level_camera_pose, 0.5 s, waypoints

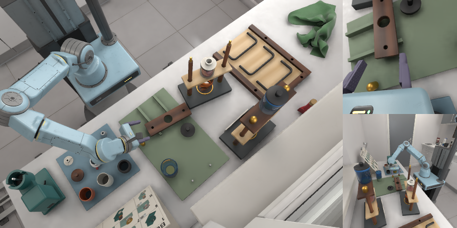R -155 987 270, 71 58 40, 50 0 -87, 72. Base. Camera 1055, -5 93 35, 100 5 0
R461747317571558540550500413072 B500500500

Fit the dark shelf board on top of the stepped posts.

R467755322
